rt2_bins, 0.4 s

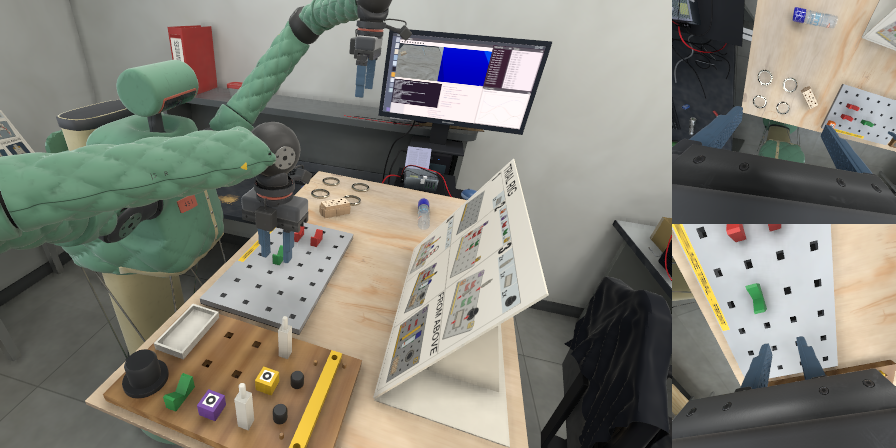R 577 -338 1164, 1 1 -100, 100 -5 0, 36. L 632 110 1402, 0 0 -100, 0 -100 0, 110. Base. Camera 817 -861 1581, -20 83 -52, 96 27 6

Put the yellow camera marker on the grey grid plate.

0 154 57 148 128 128 128 171 128 128 128 128 128 128 0 128 128 128
